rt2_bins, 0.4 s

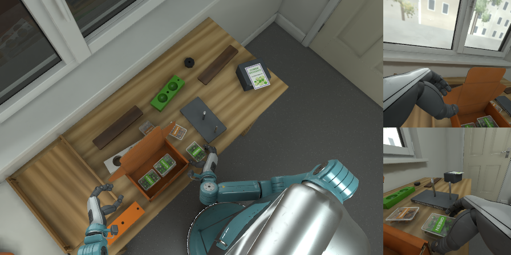R 418 -117 28, 69 1 -72, 1 -100 0, 71, tips 15 4 125, 21 90 126, 4 90 125. L 492 229 238, 7 -76 -64, -100 -9 0, 34, tips 15 -22 124, 21 -71 125, 4 -71 125. Base. Camera 257 155 1319, 20 -25 -95, -69 -72 4

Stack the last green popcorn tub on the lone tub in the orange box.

0 129 128 125 128 128 128 93 128 131 128 128 127 128 128 126 128 128 128 128 128 128 128 165 128 128 128 128 128 128 128 128 128 128 128 128
